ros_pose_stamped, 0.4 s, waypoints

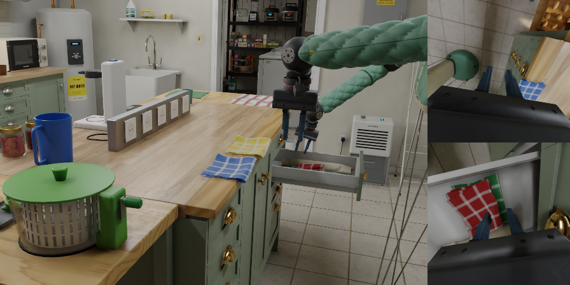R 618 -451 762, 24 1 -97, 97 3 24, 35. L 510 574 1110, 0 0 -100, 100 0 0, 28. Base. Camera 348 1647 1400, 32 -90 -28, -94 -34 2
right_pose: {position: {x: 0.6180, y: -0.4513, z: 0.7619}, orientation: {x: 0.690, y: 0.714, z: 0.085, w: 0.083}}
right_gripper: {position: 0.0350}
left_pose: {position: {x: 0.5097, y: 0.5742, z: 1.1099}, orientation: {x: -0.706, y: -0.708, z: 0.001, w: 0.000}}
left_gripper: {position: 0.0284}
base: {forward: 0.0000, left: 0.0000, turn_left: 0.000}

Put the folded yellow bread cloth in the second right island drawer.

right_pose: {position: {x: 0.6085, y: -0.4130, z: 0.7975}, orientation: {x: 0.675, y: 0.712, z: 0.142, w: 0.132}}
right_gripper: {position: 0.0401}
left_pose: {position: {x: 0.5090, y: 0.5739, z: 1.1104}, orientation: {x: -0.706, y: -0.708, z: 0.001, w: 0.001}}
